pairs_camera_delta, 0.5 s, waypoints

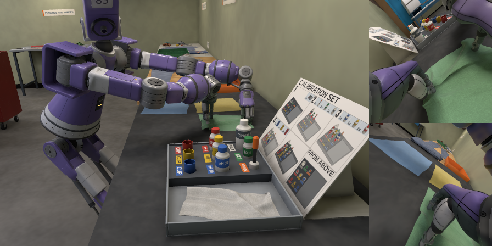R 105 -20 1350, 3 93 37, 2 -37 93, 65, tips 9 -14 122, 21 63 125, 4 70 125, -13 68 122. L 279 -14 1314, 3 93 36, 6 -36 93, 0, tips 10 -50 120, 20 -43 122, 4 -70 124, -13 -61 122. Base. Camera 480, -3 -93 -36

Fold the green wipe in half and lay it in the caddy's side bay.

R: position x=+1 y=+6 z=+0 rotation rx=-0.6 ry=+0.2 rz=+0.3 grip=+1 thumb thumb_x=+0 thumb_y=+0 thumb_z=+0 index index_x=+0 index_y=+4 index_z=+0 middle middle_x=+0 middle_y=-2 middle_z=+0 ring ring_x=+0 ring_y=+0 ring_z=+0 | L: position x=+0 y=+3 z=+3 rotation rx=+0.4 ry=-0.2 rz=+0.2 thumb thumb_x=+9 thumb_y=-28 thumb_z=-17 index index_x=-1 index_y=+17 index_z=-10 middle middle_x=+0 middle_y=+9 middle_z=-2 ring ring_x=+1 ring_y=+9 ring_z=-3 | base forward=+0 left=+0 turn_left=+0.0
